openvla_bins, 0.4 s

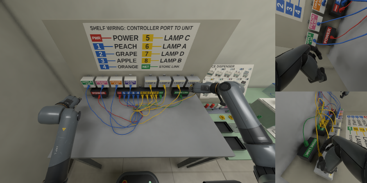R 410 -19 673, 16 -10 98, -99 -5 16, 1, tips 18 33 108, 25 56 109, 6 46 62, -14 43 55. L -413 96 589, -52 39 76, -23 80 -56, 16, tips 17 -24 108, 26 -68 109, 6 -44 75, -13 -40 66. Base. Camera 621, 0 -71 -70

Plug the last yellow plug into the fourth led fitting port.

128 127 130 128 128 128 0 128 127 129 128 130 130 128 127 129 128 128 129 128 128 128 128 128 128 42 128 128 128 128 128 128 128 128 128 128 128 128 128 128 128
